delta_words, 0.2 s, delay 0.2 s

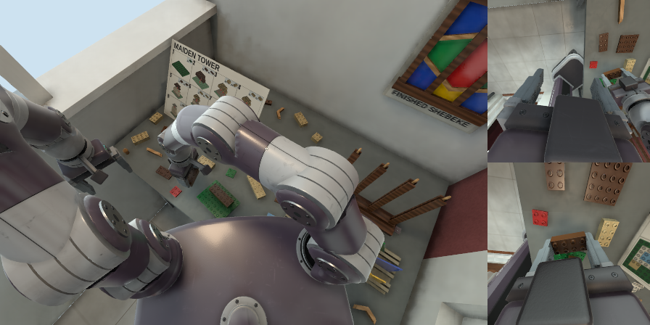R -185 723 336, -2 100 0, 33 0 94, 62. L -360 563 253, 1 100 0, 78 -1 62, 94. Base. Camera 784, 0 88 47, 100 0 0

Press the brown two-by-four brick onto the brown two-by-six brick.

R right 52 up 13 near 52 ccw 37 tipright 1 close 10 L right 0 B500500500
